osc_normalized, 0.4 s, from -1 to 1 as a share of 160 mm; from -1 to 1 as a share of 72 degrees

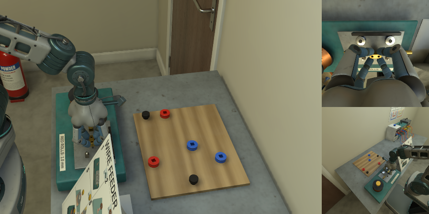R 381 134 91, 1 0 -100, -72 -69 -1, 19, tips 0 -18 157, 19 0 157, 0 20 157, -21 0 156. Base. Camera 397 -698 959, 17 72 -67, 98 -21 2

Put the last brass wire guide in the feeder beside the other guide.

[0.002, 0.003, -0.059, 0.000, 0.003, -0.004, 0.95, 0.000, 0.000, 0.000, 0.000, 0.000, 0.000, -0.006, 0.000, 0.000, 0.000, 0.000, 0.000, 0.000, 0.000, 0.000]
